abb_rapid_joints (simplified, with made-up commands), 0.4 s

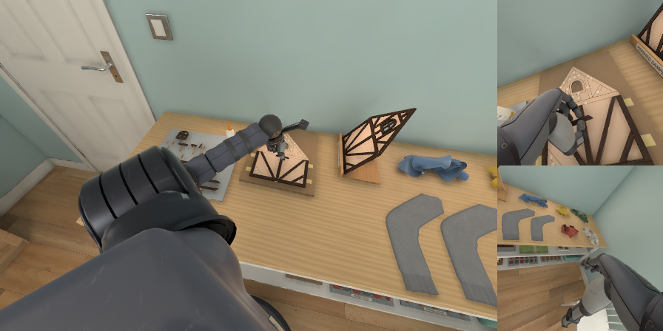R joints 70 122 -48 121 109 -69 6, 325 -487 409, 0 0 -100, 100 0 0, 96, tips 15 -12 123, 21 106 124, 4 106 125, -13 107 122, -28 104 102. L joints 8 39 1 98 27 -80 62, 518 428 54, 7 -34 -94, -61 -76 22, 0, tips 18 -35 106, 19 -55 108, 7 -44 68, -10 -41 61, -21 -40 55. Torso joints 745. Base. Head 55 50. Camera 95 63 652, 37 52 -77, 82 -58 0
T_ROB_R: MoveAbsJ [70.1,121.8,-47.6,120.5,108.8,-68.9,5.9], v10, fine, tool0;
T_ROB_R: g_MoveTo 96.0;
T_ROB_R: Set_thumb [14.9,-12.0,123.1];
T_ROB_R: Set_index [21.1,105.6,124.2];
T_ROB_R: Set_middle [3.9,106.3,125.3];
T_ROB_R: Set_ring [-12.6,106.7,121.6];
T_ROB_R: Set_little [-28.2,104.4,102.2];
T_ROB_L: MoveAbsJ [7.5,39.4,0.8,98.2,27.3,-79.7,62.1], v10, fine, tool0;
T_ROB_L: g_MoveTo 0.0;
T_ROB_L: Set_thumb [17.7,-35.0,106.5];
T_ROB_L: Set_index [18.7,-54.9,108.0];
T_ROB_L: Set_middle [6.7,-44.2,68.0];
T_ROB_L: Set_ring [-10.0,-41.2,60.7];
T_ROB_L: Set_little [-21.4,-40.3,54.9];
Set_torso [744.8];
Set_base [0.0,0.0,0.0];
Set_head [54.8,50.1];

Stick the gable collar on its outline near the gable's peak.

T_ROB_L: MoveAbsJ [19.7,39.2,-0.1,71.1,39.5,-55.3,36.6], v300, fine, tool0;
T_ROB_L: g_MoveTo 0.6;
T_ROB_L: Set_thumb [17.8,-37.5,105.5];
T_ROB_L: Set_index [18.7,-52.3,106.6];
T_ROB_L: Set_ring [-10.5,-40.6,60.8];
T_ROB_L: Set_little [-21.0,-40.3,54.9];
Set_head [54.7,50.0];
